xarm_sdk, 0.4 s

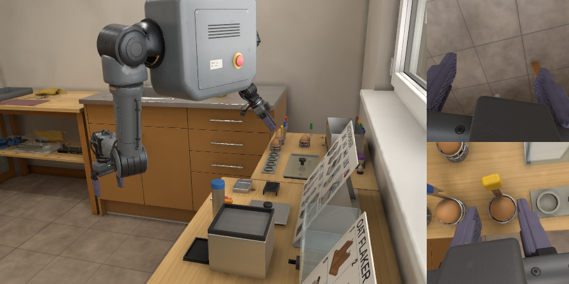R 167 -629 122, -49 -28 -82, -49 87 -1, 45. L 450 112 -13, 0 0 -100, 0 -100 0, 94. Base. Camera -783 802 613, 65 -69 -31, -74 -68 -4
right.set_servo_cartesian([166.6, -628.7, 122.0, -179.6, -34.7, -150.8])
right.set_gripper_position(405)
left.set_servo_cartesian([450.1, 111.9, -12.6, -179.9, 0.0, 0.0])
left.set_gripper_position(850)
base.move(0.0, 0.0, 0.0)

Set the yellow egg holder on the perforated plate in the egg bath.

right.set_servo_cartesian([159.8, -631.4, 154.9, -180.0, -36.7, -146.8])
right.set_gripper_position(395)
left.set_servo_cartesian([449.9, 110.7, -12.6, -180.0, 0.0, 0.0])
base.move(-0.1, 0.0, 0.0)
